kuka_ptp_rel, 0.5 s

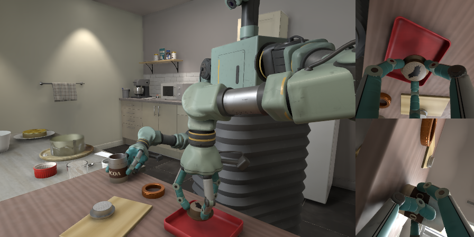R joints 2 16 -9 107 -129 66 127, 473 -72 25, 50 79 -34, 45 10 89, 57, tips 0 27 103, 9 8 148, -61 35 147. L joints 73 60 -93 130 -138 98 122, 358 267 63, 0 -1 -100, 16 99 -1, 45, tips 0 29 146, 27 -16 147, -27 -16 147. Torso joints 406. Base. Camera 578 672 341, -37 -92 -16, -93 37 0

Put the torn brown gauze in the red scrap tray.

R: GRIP(42.1)
L: PTP_REL {A1 -0.22, A2 0.62, A3 -0.09, A4 0.11, A5 -0.08, A6 -0.26, A7 -0.45}
L: GRIP(30.8)
